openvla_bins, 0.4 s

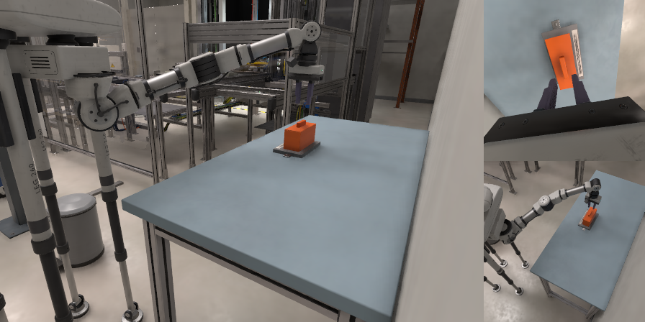R 218 -214 1034, -1 93 37, -84 -21 50, 29. Base. Camera 1201, 1 -94 -35

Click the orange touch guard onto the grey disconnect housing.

done
